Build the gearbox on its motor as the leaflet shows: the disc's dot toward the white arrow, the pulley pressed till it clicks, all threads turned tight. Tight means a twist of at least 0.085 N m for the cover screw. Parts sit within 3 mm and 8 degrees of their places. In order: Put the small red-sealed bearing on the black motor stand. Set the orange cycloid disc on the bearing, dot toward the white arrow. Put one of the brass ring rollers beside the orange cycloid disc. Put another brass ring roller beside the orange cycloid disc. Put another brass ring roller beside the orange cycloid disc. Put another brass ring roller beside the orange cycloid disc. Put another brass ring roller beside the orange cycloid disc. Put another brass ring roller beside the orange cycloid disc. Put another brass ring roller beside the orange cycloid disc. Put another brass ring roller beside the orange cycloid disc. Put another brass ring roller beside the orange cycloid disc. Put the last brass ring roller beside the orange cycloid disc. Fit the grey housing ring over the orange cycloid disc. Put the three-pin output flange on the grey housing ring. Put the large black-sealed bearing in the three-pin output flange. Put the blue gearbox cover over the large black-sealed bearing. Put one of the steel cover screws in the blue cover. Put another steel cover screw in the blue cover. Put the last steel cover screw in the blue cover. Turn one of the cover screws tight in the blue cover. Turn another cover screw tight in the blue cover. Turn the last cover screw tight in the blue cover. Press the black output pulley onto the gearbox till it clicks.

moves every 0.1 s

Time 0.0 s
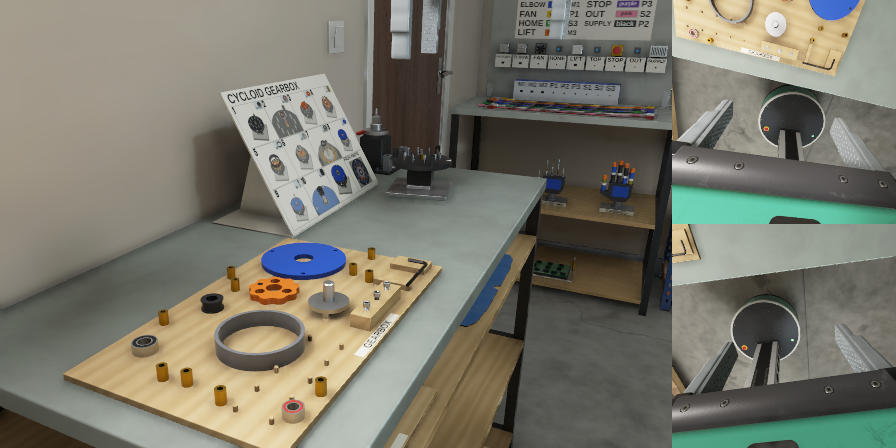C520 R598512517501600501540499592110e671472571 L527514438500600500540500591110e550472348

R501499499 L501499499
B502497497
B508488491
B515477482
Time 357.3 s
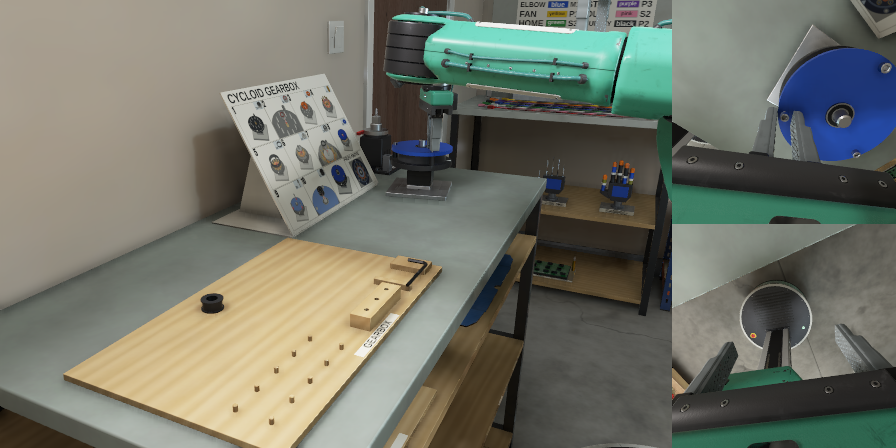C520 R627512557500600500563500578110e699460614 L557573579500600500480500598017e534514488

L500499499500441500500
L501499499501441501500
L501499498500442501500
L500499498500441500500
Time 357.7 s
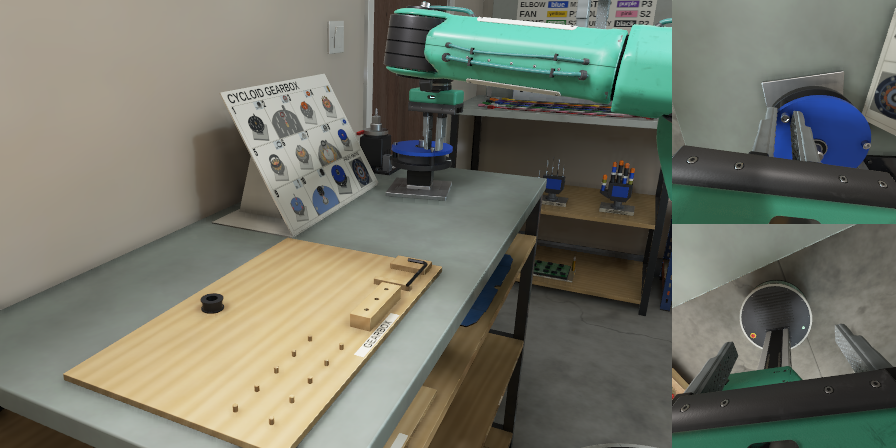C520 R627512557500600500563500578110e699460614 L557573579500600499412500547017e534512489

L500499499501441500500
L500499499501441501500
L500499499500441500500e502494502
L501499499500441500500
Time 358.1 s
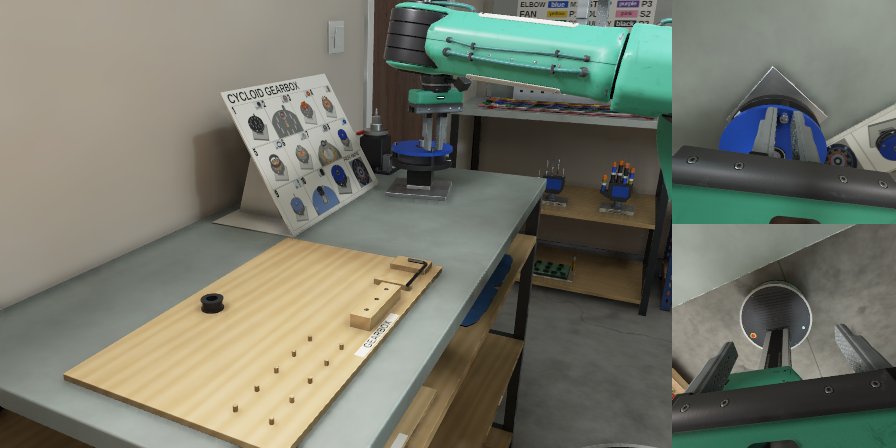C520 R627512557500600500563500578110e699460614 L556573579500600500408500462017e535511489

L501499499500441500500
L500498498500441501500
L500499498500441501500
L500499499500441500500
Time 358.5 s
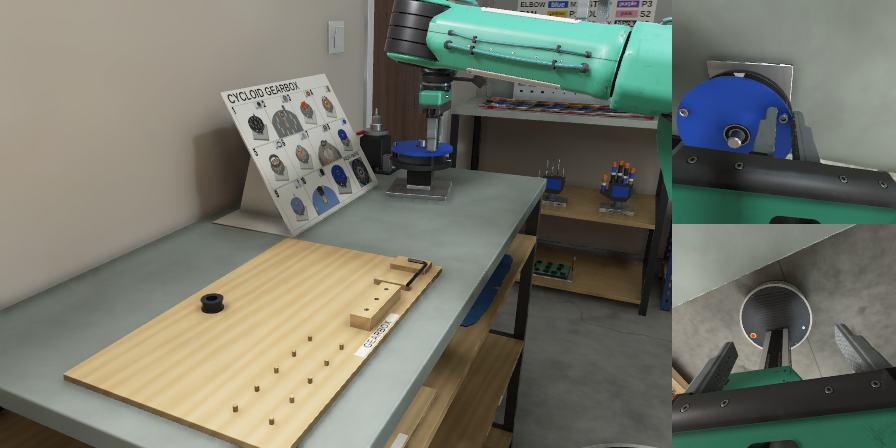C520 R627512557500600500563500578110e699460614 L557573579500600500471500404017e535508489

L501499499501441500500
L500499499500440501500
L500499498500441500500
L500499499500442500500
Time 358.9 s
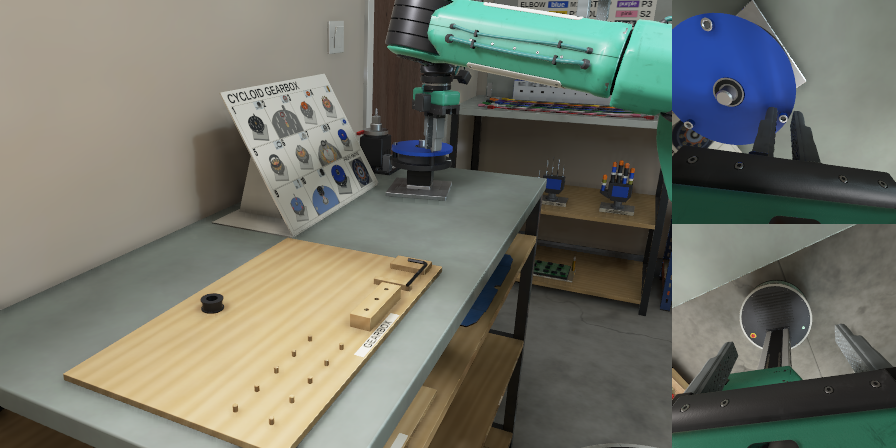C520 R627512557500600500563500578110e699460614 L557573579500600500556500417017e535506489

L500499499500445500500
L501499499500466500500
L501499498500492500484
L500499498500523500500e500501500
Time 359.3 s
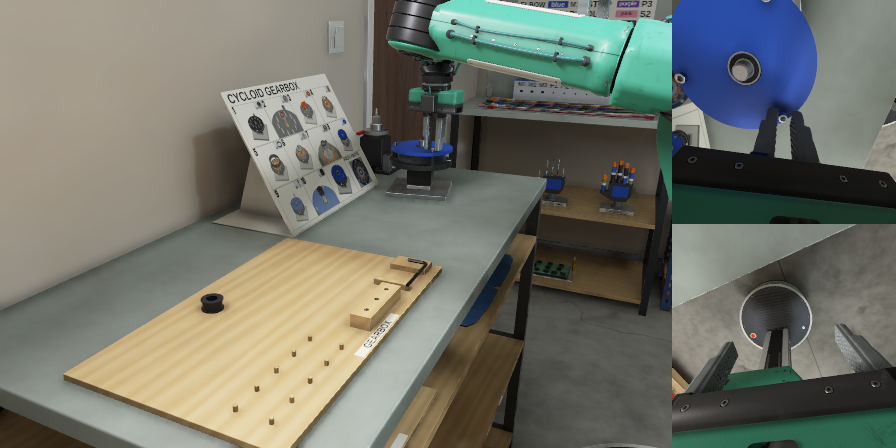C520 R627512557500600500563500578110e699460614 L556573579500600500581500442009e536505489

L500499499500547500500
L501499498500557500500
L501499498500559500500
L501499498500560499500
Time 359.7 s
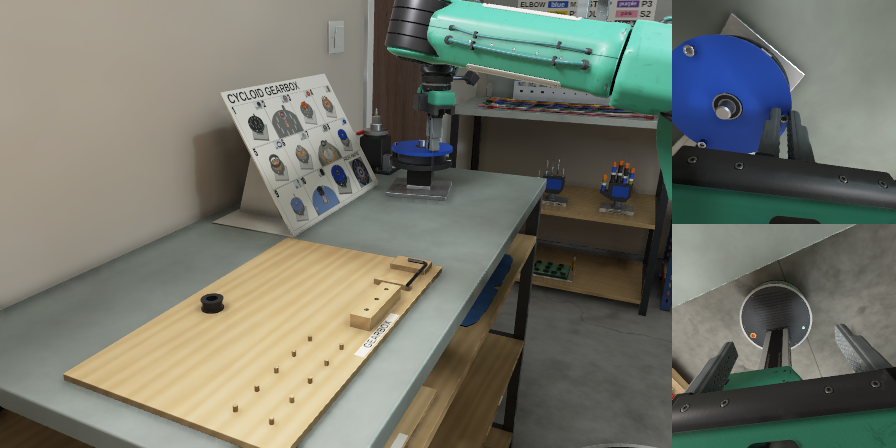C520 R627512557500600500563500578110e699460614 L556573579500600500510500401009e535507489

L501499498500559499500
L501499498500559500500
L501499498500559500500
L501499498500559499500
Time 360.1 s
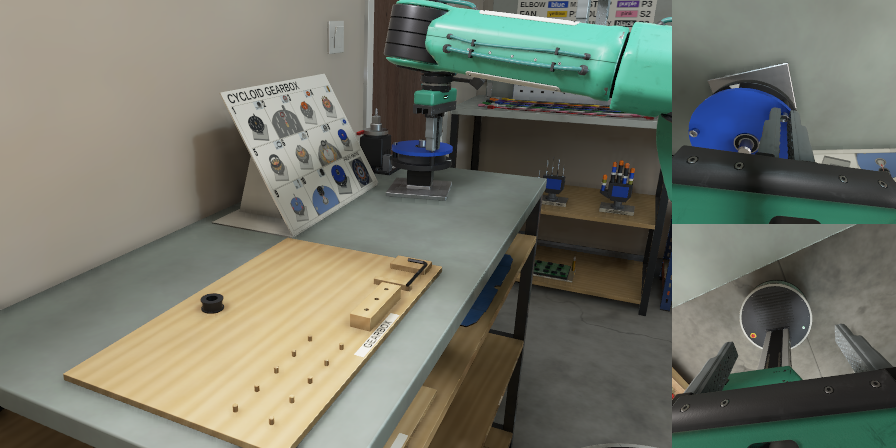C520 R627512557500600500563500578110e699460614 L556573579500600500429500429009e535509489

L501499498500560499500
L501499498500559499500
L501499498500558500500e500503500
L501499498500558500500
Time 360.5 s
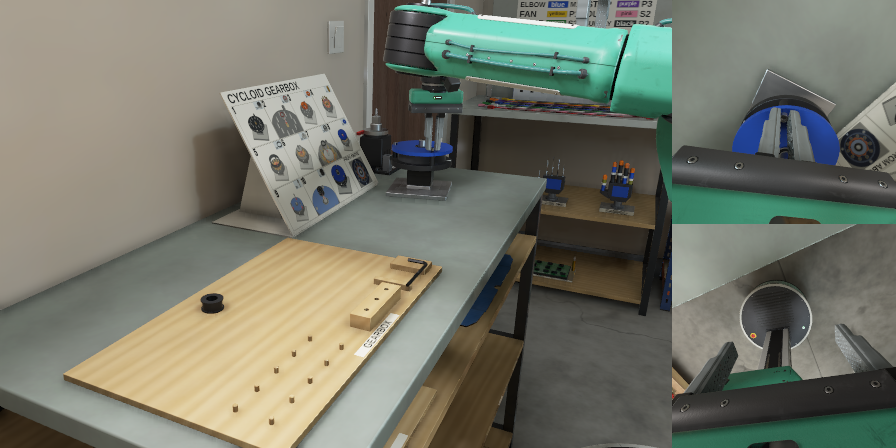C520 R627512557500600500563500578110e699460614 L556573579499600500400499509009e534511489

L501499498500559499500
L501499498499560499500
L501499498500559500500
L501499498500559500500
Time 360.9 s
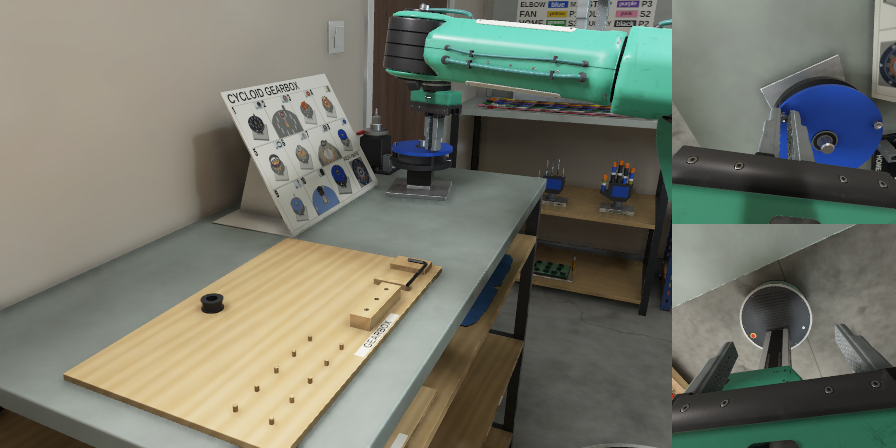C520 R627512557500600500563500578110e699460614 L556573579499600500445499584009e534513488

L501500498500559499500
L501500498499559499500
L501500498499559499500
L501500498500559500500e501502503
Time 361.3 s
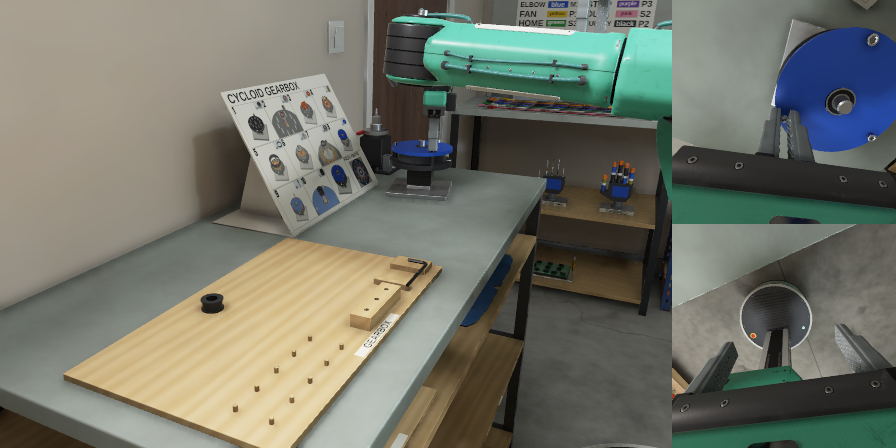C520 R627512557500600500563500578110e699460614 L556573579500600500529500596009e534515489

L501500498500558500500
L501500498500559500500
L501500498499559499500
L501500498499560499500
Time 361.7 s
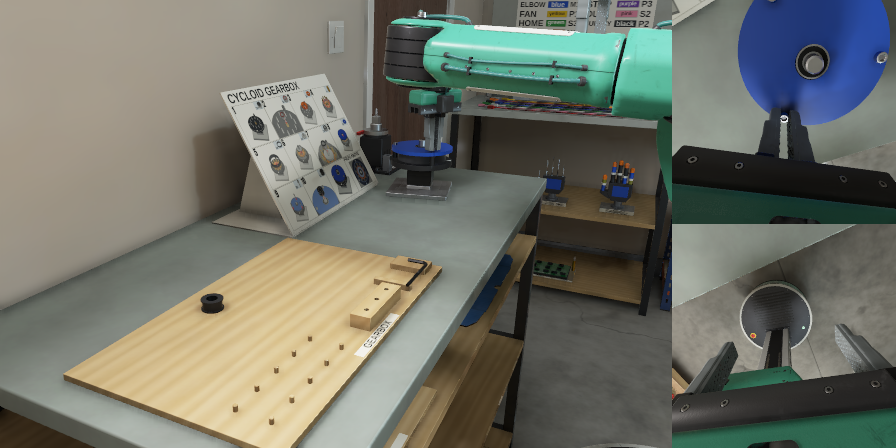C520 R627512557500600500563500578110e699460614 L556573579500600500592500538009e534516488

L501500498500556500500
L501500498500535500500
L501500498500513500500
hold
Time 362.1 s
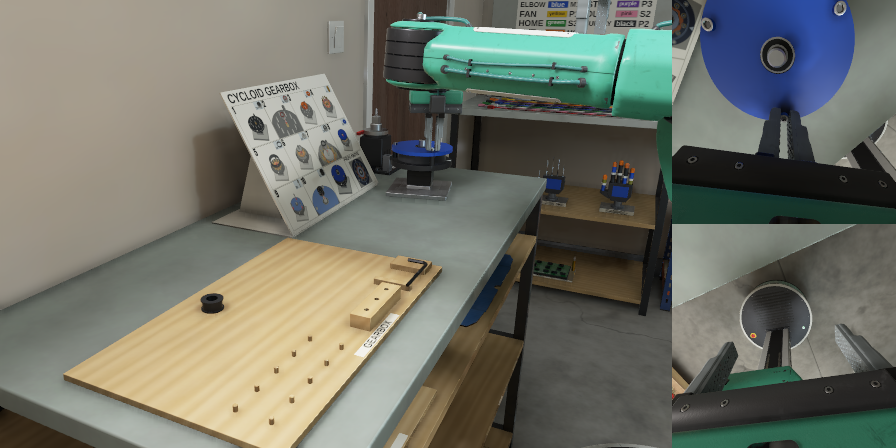C520 R627512557500600500563500578110e699460614 L556573579500600500600500496009e534517488

hold
L500499499500500500500
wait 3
L501499498500475500510
L501499498500450500507
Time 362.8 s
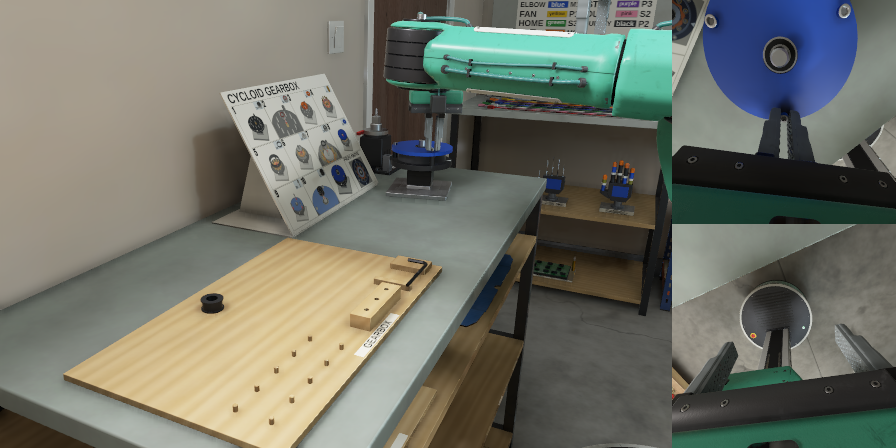C520 R627512557500600500563500578110e699460614 L556573579500600500599500510012e534517488

L501499498500441500500
L501499499500442500500
L501499499500441500500
L500499499500441500500
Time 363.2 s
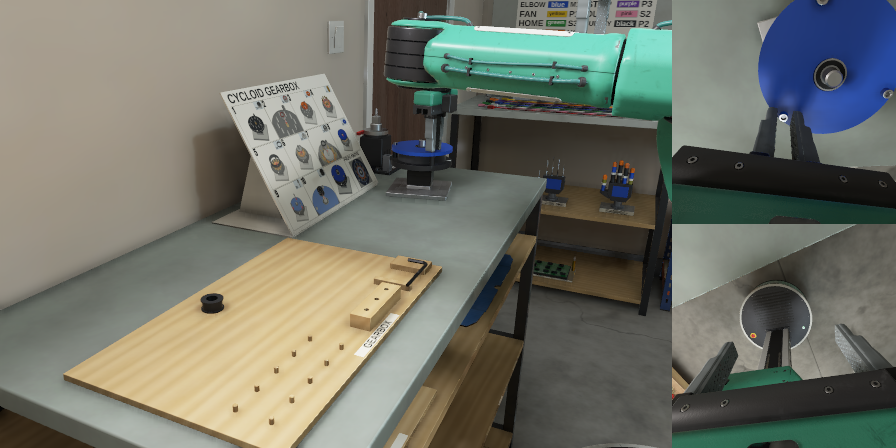C520 R627512557500600500563500578110e699460614 L557573579500600500556500583016e534516489

L500499498501440501500
L500499498501440501500
L500498498500442500500e501496501
L500499499500442500500
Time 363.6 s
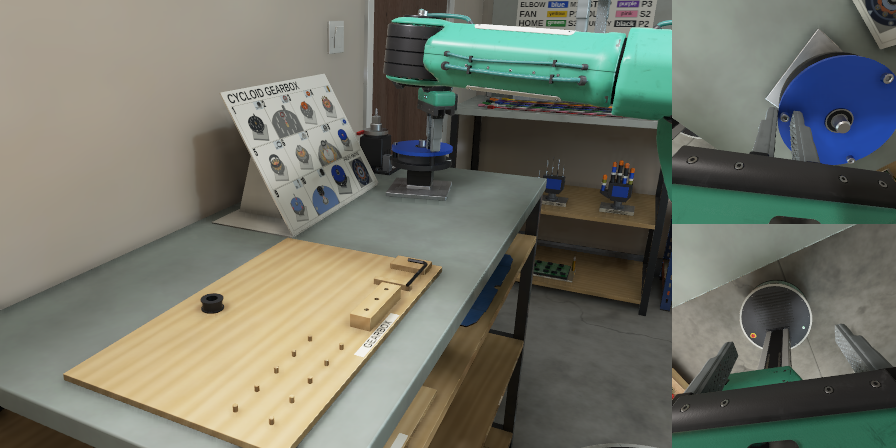C520 R627512557500600500563500578110e699460614 L557573579500600500471500596016e534515489

L501499499500441500500
L501499499501441500500
L500499499501441501500
L500499498500442501500
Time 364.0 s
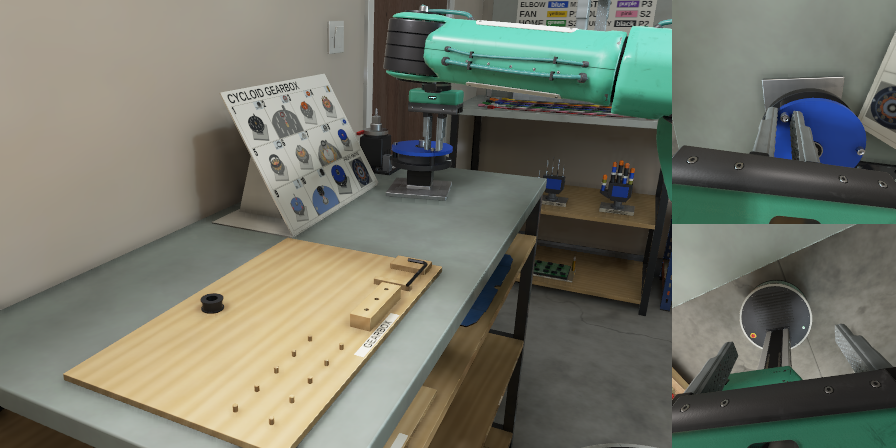C520 R627512557500600500563500578110e699460614 L557573579500600500407500538016e534514489

L500499498500441500500
L500499499500440500500
L500499499500441500500e502495503
L501499499500441501500
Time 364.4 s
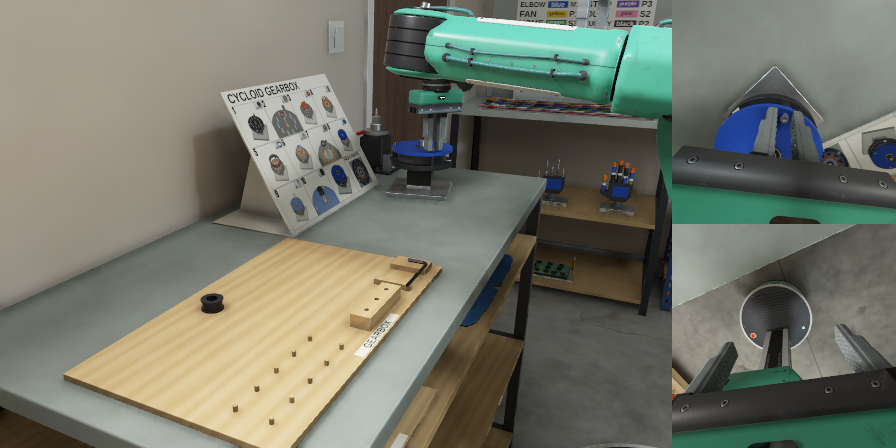C520 R627512557500600500563500578110e699460614 L557573579500600500412500452016e535512489

L500499498500441501500
L500499498501442500500
L500499499501441500500
L500499499500441500500
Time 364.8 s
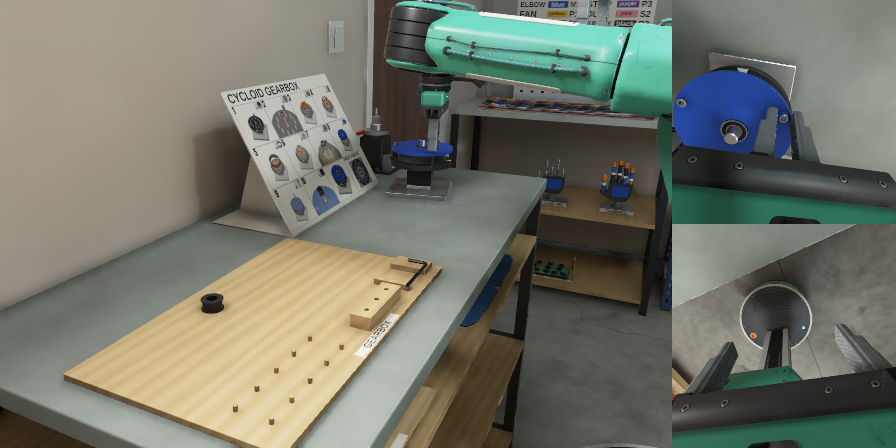C520 R627512557500600500563500578110e699460614 L557573579500600500481500402016e535510488

L501499499500441500500
L501499499500441501500
L500499498500442500500e502492501
L500499498500445500500
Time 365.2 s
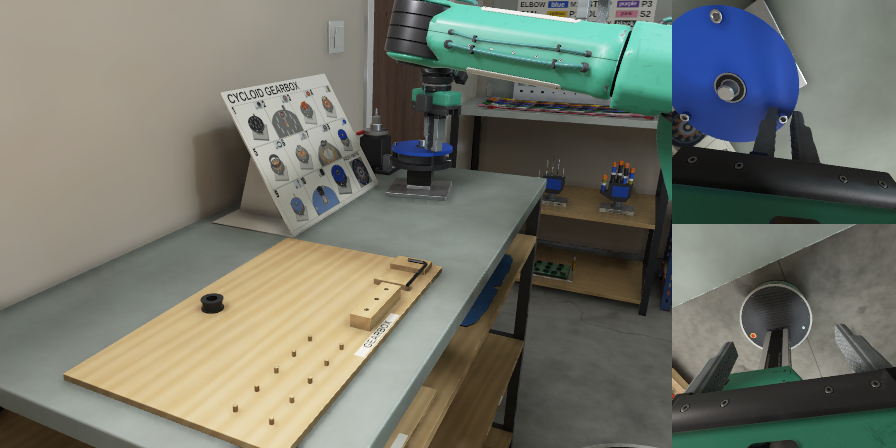C520 R627512557500600500563500578110e699460614 L557574579500600500564500424016e535507489

L500498498500466500500
L501499499500492500484
L500499499500523500500
L501499499500547500500
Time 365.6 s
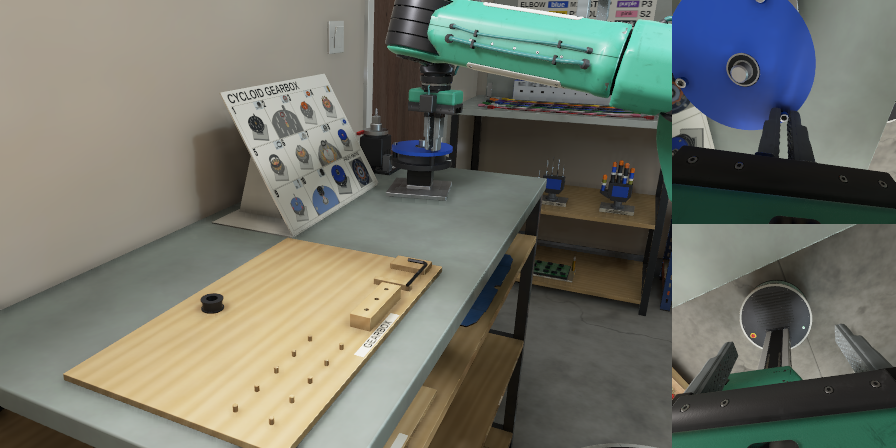C520 R627512557500600500563500578110e699460614 L556573579500600500576500435009e535506489

L501499499500558500500
L501500498500559500500
L501500498500560499500
L502500498500559499500
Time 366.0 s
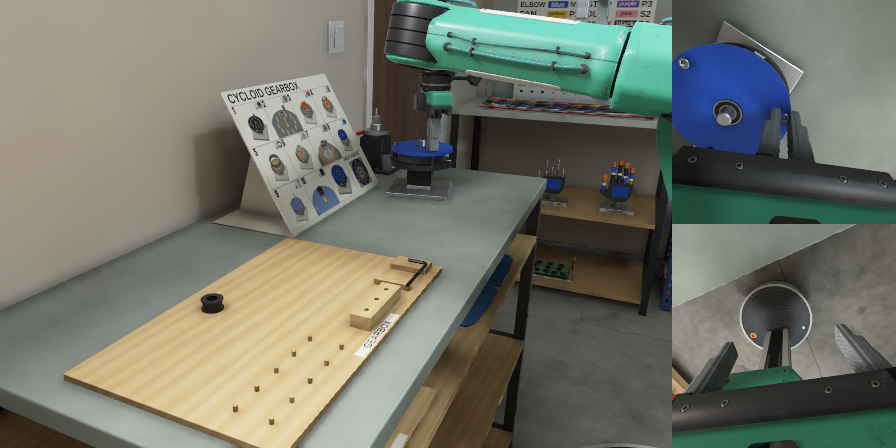C520 R627512557500600500563500578110e699460614 L556573579500600500498500400009e535509489

L502500498500558500500
L502500498500559500500
L502500498499559499500
L501500498499559499500
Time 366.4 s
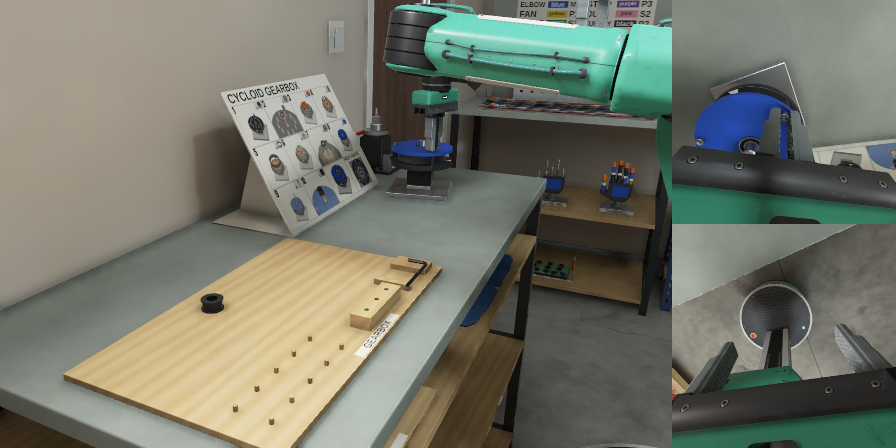C520 R627512557500600500563500578110e699460614 L556573579500600500421500438009e534512489

L501500498500559499500
L501500498500559499500
L501500498500559500500
L501500498500558500500
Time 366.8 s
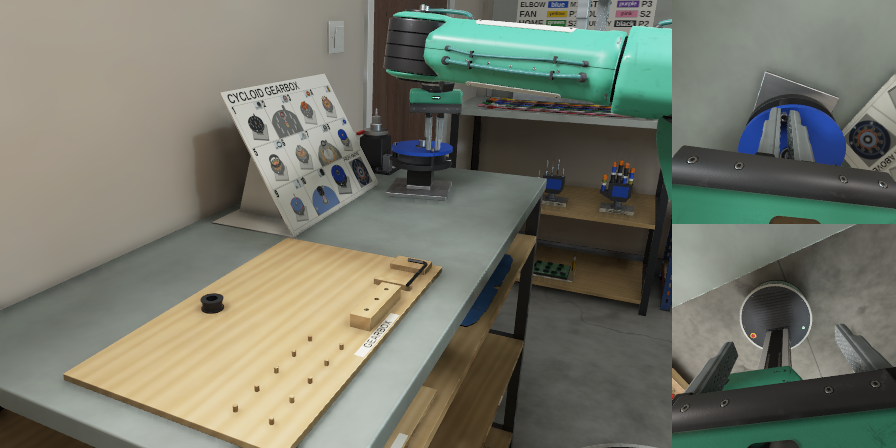C520 R627512557500600500563500578110e699460614 L556573579500600500402500522009e534514489

L501500498500559499500e500502500
L501500498499559499500
L501500498499559500500
L501500498500559500500
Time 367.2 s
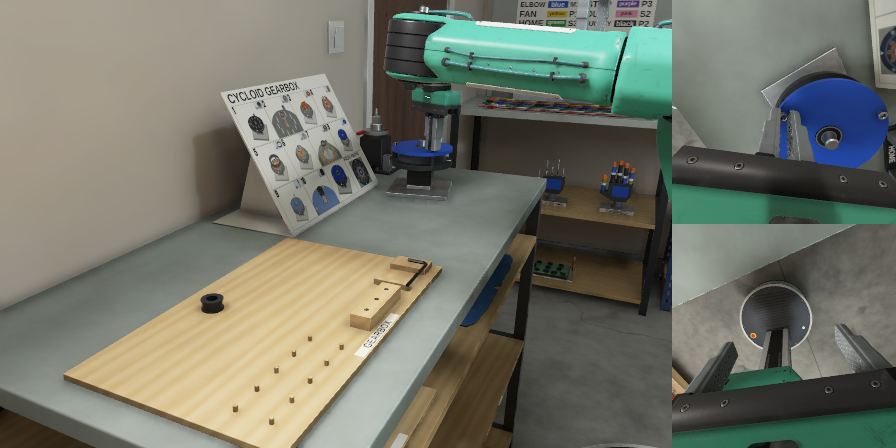C520 R627512557500600500563500578110e699460614 L556573579499600500455500589009e534514489

L501500498500559499500
L501500498500558499500
L501500498500558499500
L501500498499559500500
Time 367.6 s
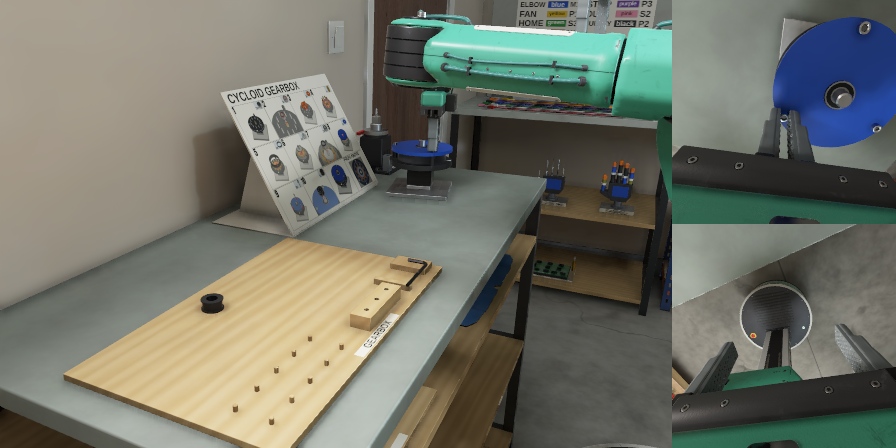C520 R627512557500600500563500578110e699460614 L556573579500600500541500591009e534516488

L501500498499559500500
L501500498500559500500
L501500499500558499500
L501500499500554499500
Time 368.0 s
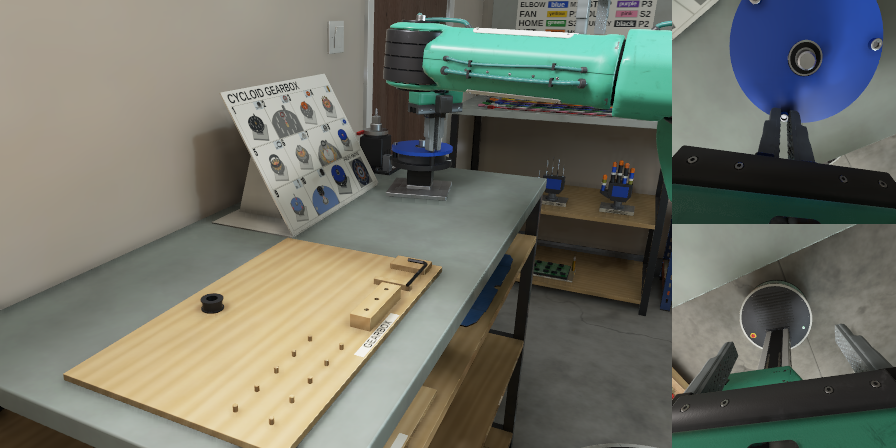C520 R627512557500600500563500578110e699460614 L556573579500600500596500527009e534517488

L501500499500535500500
L501500499500512500500
hold
L501500499500500500500
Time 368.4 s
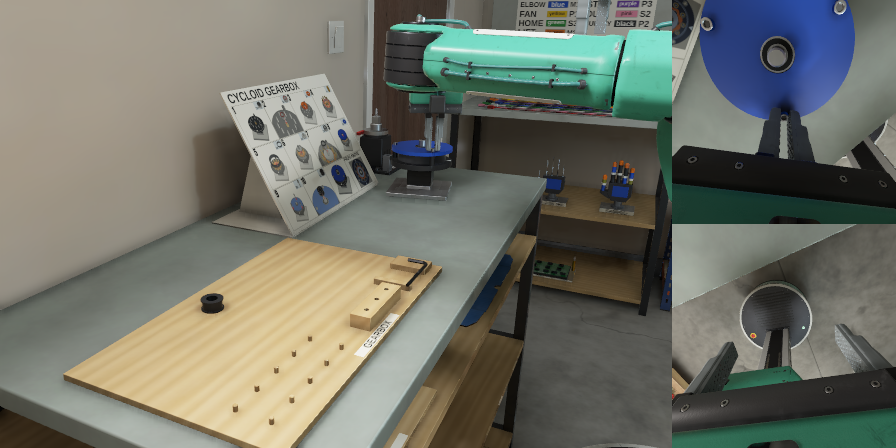C520 R627512557500600500563500578110e699460614 L556573579500600500600500496009e534517488

L501500499500496500510
L501500499500475500507
L501500499500453500500e501496501
L500499498500443500500
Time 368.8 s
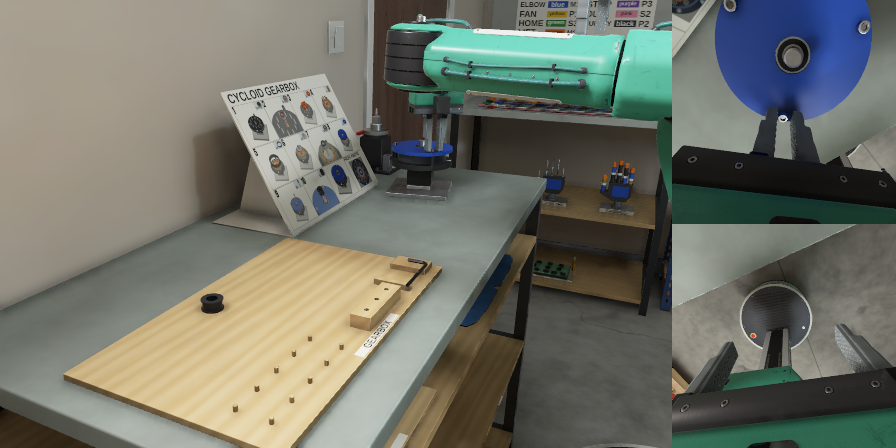C520 R627512557500600500563500578110e699460614 L557574579500600500595500531016e534517489

L500499498500441501500
L500499498500441501500
L500499499501440500500
L500499499501441500500
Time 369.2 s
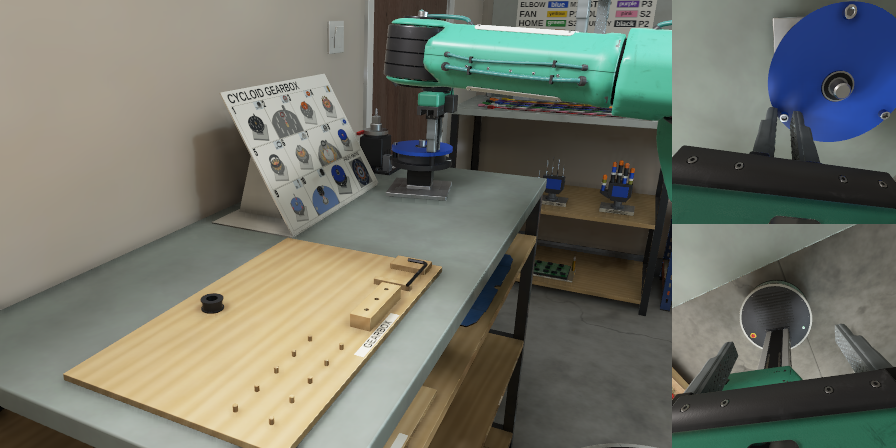C520 R627512557500600500563500578110e699460614 L557574579500600500536500593016e534516489

L500499499500441500500
L501499499500441500500
L501499498500442501500
L500499498500441501500
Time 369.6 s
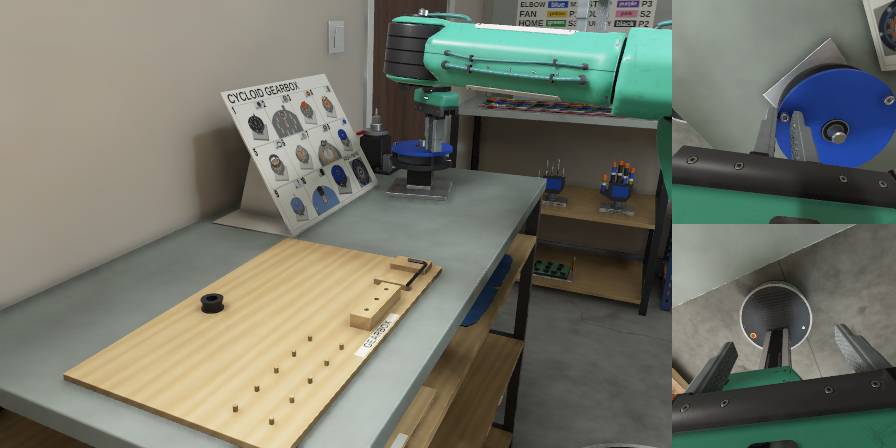C520 R627512557500600500563500578110e699460614 L557574579500600499451500587016e534515489

L500499499501441500500
L500499499501441500500
L500499499500441501500e501496500
L500499499500442501500
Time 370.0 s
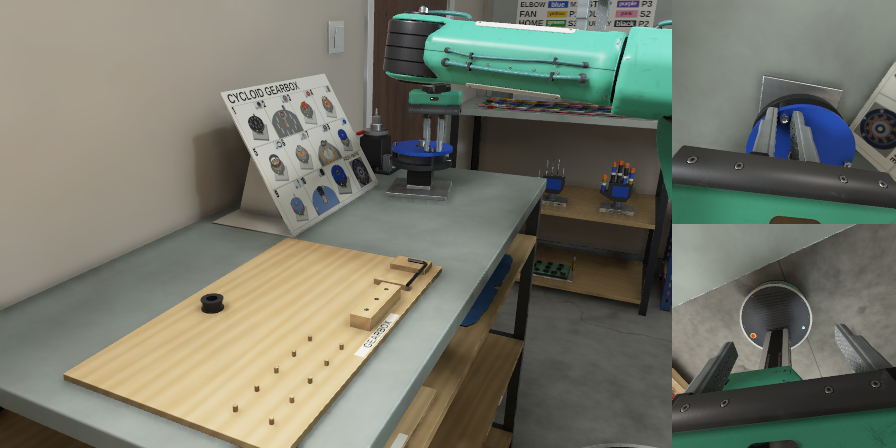C520 R627512557500600500563500578110e699460614 L557574579500600500401500517016e534514489

L501498499500441500500
L501499498500441500500
L500499498500441501500
L500499499500442501500e502494502
